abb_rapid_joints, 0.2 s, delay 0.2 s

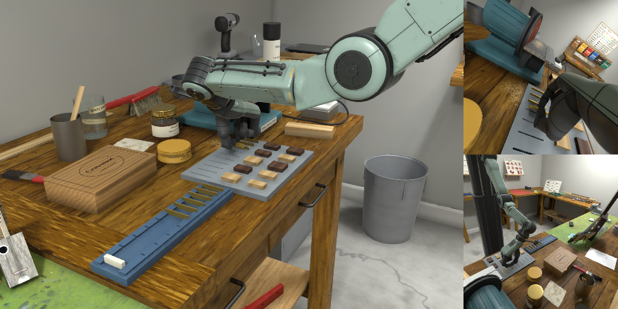R joints 4 38 47 -45 -83 98, 723 -193 30, 8 -13 -99, -9 -99 13, 0, tips 23 48 128, 26 63 131, 8 52 79, -13 50 71. Torso joints 770. Base. Camera 151 649 463, 52 -75 -41, -83 -56 -2
MoveAbsJ [3.6,38.2,46.6,-44.9,-83.2,97.8], vmax, fine, tool0;
g_MoveTo 0.0;
Set_thumb [22.7,47.7,128.4];
Set_index [26.0,63.4,130.6];
Set_middle [8.5,52.3,78.7];
Set_ring [-13.3,49.7,70.6];
Set_torso [770.3];
Set_base [0.0,0.0,0.0];

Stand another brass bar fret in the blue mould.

MoveAbsJ [-2.8,34.3,56.3,-44.6,-91.8,98.2], vmax, fine, tool0;
Set_thumb [24.2,56.9,123.1];
Set_index [27.1,53.7,125.0];
Set_middle [8.5,53.3,76.7];
Set_ring [-13.3,50.5,68.3];
